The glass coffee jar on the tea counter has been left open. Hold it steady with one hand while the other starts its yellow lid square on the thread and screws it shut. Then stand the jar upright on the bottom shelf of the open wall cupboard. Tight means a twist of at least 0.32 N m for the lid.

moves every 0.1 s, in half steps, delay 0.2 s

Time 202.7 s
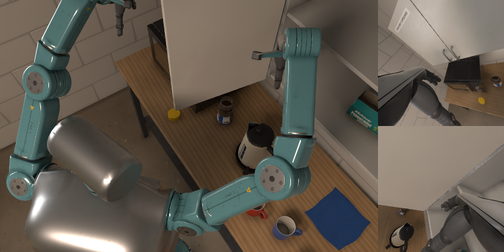C559 R562680398500600500524500597096t515488623i521606624m504606625e550673317 L455675447500600500476500403096t515512623i521394624m504394625e407675389

hold
R500502500 L500502500
R500508500e501510502 L500508500e498508501
R500518500e503520503 L500518500e500518500
R501528502e503530503 L500528500e500528500
R501534502e503538503 L501534502e497534503
R500540500e504544502 L500542503e492540506
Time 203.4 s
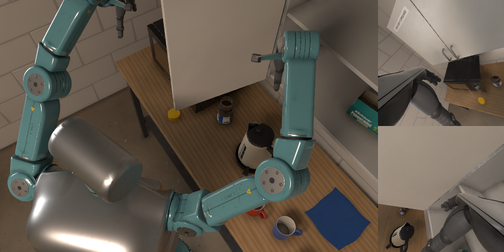C559 R562683399500600500524500597096t515488623i521606624m504606625e550677317 L455678447500600500476500403096t515512623i521394624m504394625e407678390

R498548501e507548499 L498548501e483544514
R498554501e509550498 L500554500e476546518
R500550500e507548499 L500552500e483544514
R503548500e504548502 L500548500e490544510
R501544502e503546503 L500544500e495542507
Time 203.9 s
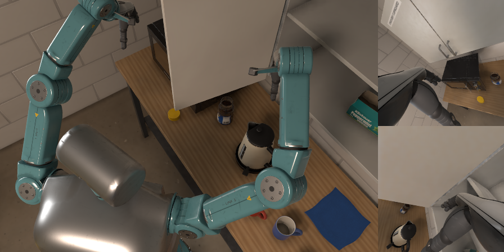C559 R562696399500600500524500597096t515488623i521606624m504606625e552689317 L455691448500600500476500403096t515512623i521394624m504394625e403689393

R500544500e503544503 L500544500e497542505
R498544501e503546503 L500544500e498544507
R500546500e504546505 L500544500e496544508
R500546500e505546503 L500546500e494544508
R500546500e505548503 L500546500e494544508
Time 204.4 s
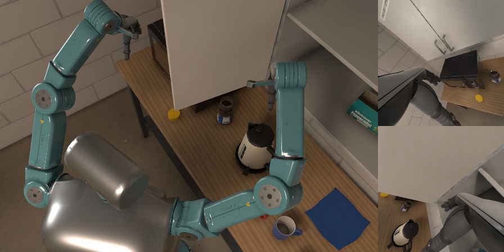C559 R562708399500600500524500597096t515488623i521606624m504606625e553702318 L455703448500600500476500403096t515512623i521394624m504394625e401701395

R500546500e505548503 L498546501e495544509
R500544500e504546505 L498544501e498544507
R500544500e502546506 L500546500e498544510
R501544502e504546505 L500546500e498544510
R501546502e504546505 L501546502e496544511
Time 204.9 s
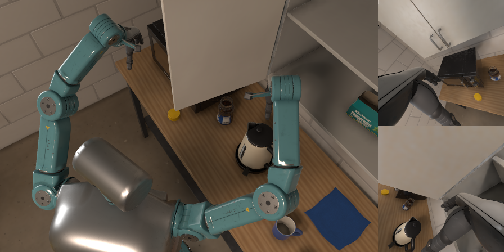C559 R562720399500600500524500597096t515488623i521606624m504606625e554715318 L455716448500600500476500403096t515512623i521394624m504394625e399713397

R500546500e505546503 L500544500e496544511
R500548500498500501500e507548505 L500548500e492544512
R500546500e507548505 L500546500e493544511
R500544500e505548503 L500546500e495544512
R500544500e505548503 L500544500e495544512
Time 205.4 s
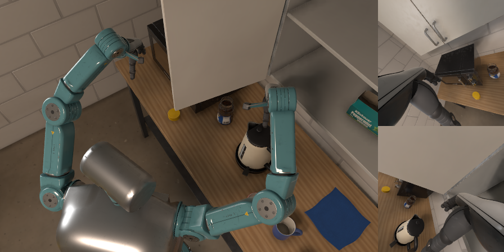C559 R562733399499600499524501597096t515488623i521606624m504606625e555728319 L455728448500600500476500403096t515512623i521394624m504394625e398725400

R500542500e505548503 L500542500e496542511
R500542500e505548503 L500542500e496542511
R499542498e505546503 L500542500e496542511
R499542498e505546503 L499542498e496542511
R499538498e504546505 L499538498e498540510
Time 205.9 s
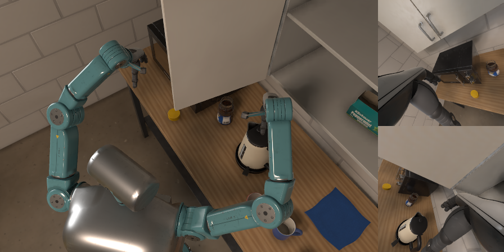C559 R562744399499600499524501597096t515488623i521606624m504606625e557741320 L455739448500600500476500403096t515512623i521394624m504394625e396736404

R499532498500500500500e501542507 L499532498e504538507
R500522497e501532504 L500522497e504528505
R500514497e500518500 L499512496e501516502
hold
R499502498
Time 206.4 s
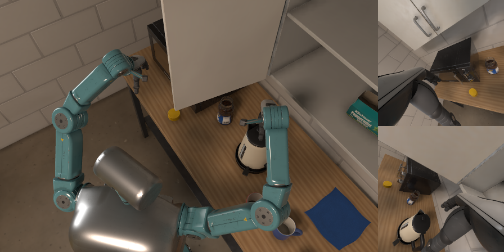C559 R562751399500600500524500597096t515488623i521606624m504606625e557750321 L455746448500600500476500403096t515512623i521394624m504394625e396745405

R500500500500500500500
R501502502
hold
hold
R500506500500504500500 L501510504500498500500
R499514498500508500500 L502520509500496500500e489504506
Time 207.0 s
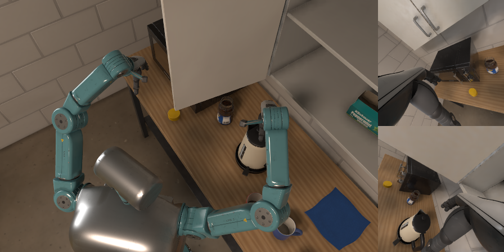C559 R562751398500600500524500597096t515488623i521606624m504606625e557750321 L455746447500600500476500403096t515512623i521394624m504394625e396745405

R498524494500512500500 L504536515500494500500e482506510
R498532491500518500500 L505552519500492500500e481514518
R497544490500526500500 L507572528500488500500e482526528
R497554490500532500500 L508586538500486500500e484532534
R497560487500534500500 L509594542500484500500
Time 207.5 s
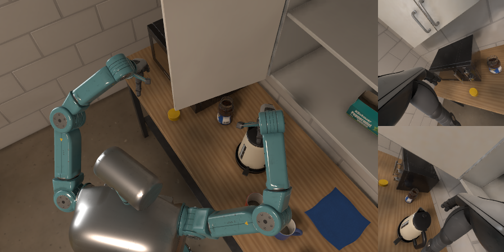C559 R562757397500600500535500594096t515488623i521606624m504606625e559753316 L455755451500600500482500402096t515512623i521394624m504394625e392748409

R497562484500536500500 L510596541499484498500
R496562485500536500500 L513596538499484498500
R496562485500536500500 L515598540500482500500
R496562485500536500500 L516598539500482500500
R497562484500536500500 L521596538500484500500
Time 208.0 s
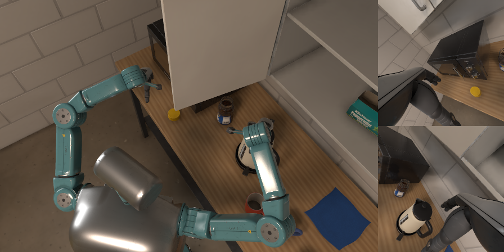C559 R561773393500600500563500578096t515488623i521606624m504606625e562758310 L458780461500600500497500400096t515512623i521394624m504394625e391758418

R496562485500536500500 L525596537500484500500
R496562485498536501500 L529598536500482500500
R497560487498536501500 L529598536502482499500
R497560487500536500500 L529596536502484499500
R496560485500536500500 L528596534500484500500
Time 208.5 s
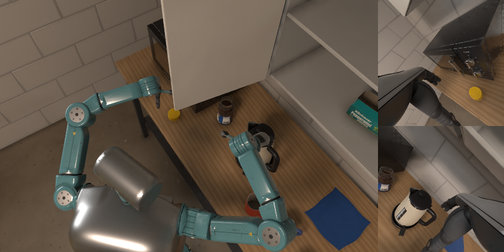C559 R560790389500600500585500553096t515488623i521606624m504606625e562759309 L465806471500600499513499401096t515512623i521394624m504394625e400770423

R496558485500534500500e500496513 L528596534501484502500
R498550488500528500500 L528592531503488500500e549564506
R498540491500522500500 L525590531502492499500e541574505
R498526494500516500500 L520586528502494499500e539578504
R497516497500510500500 L518578524e534570498
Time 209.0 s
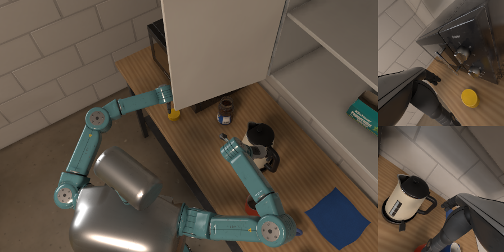C559 R559804386500600501597500526096t515488623i521606624m504606625e562758311 L472832480500600500526500403096t515512623i521394624m504394625e413786425

L515566519500498500500e532554492
L513554515
R500500500 L507536512
L504522507
L501510502
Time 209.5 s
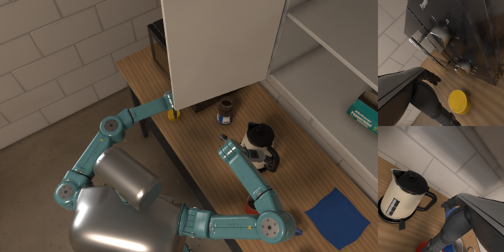C559 R559807385501600501598499520096t515488623i521606624m504606625e562757312 L476849486500600499528499404096t515512623i521394624m504394625e421799423

hold
hold
L501508502t500498501i500502501m500502500
L503516503t500496501
L503528503t500499501
